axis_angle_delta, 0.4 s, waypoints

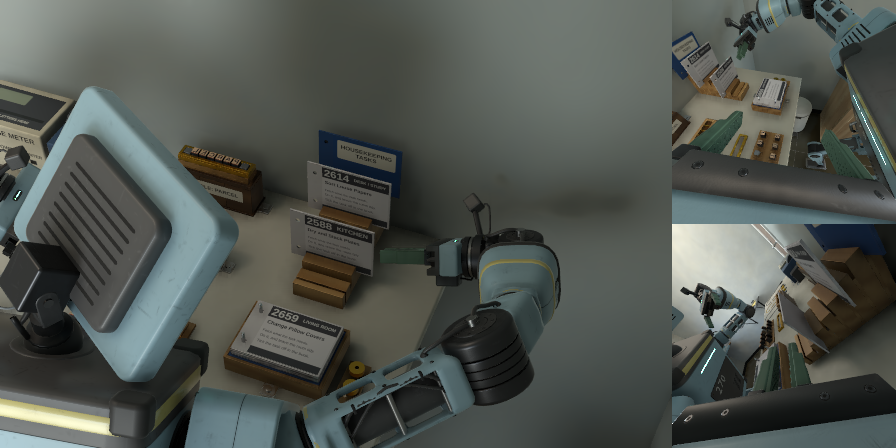R 552 -359 119, 4 97 -24, 77 -18 -61, 14. L 365 61 255, -1 -84 -55, -98 11 -14, 110. Base. Camera -530 -492 1295, 69 14 -71, 20 -98 0

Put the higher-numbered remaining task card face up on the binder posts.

right position: 6.9 -0.9 2.2; rotation: -0.12 -0.99 0.06 26.4
left position: 0.0 0.0 0.0
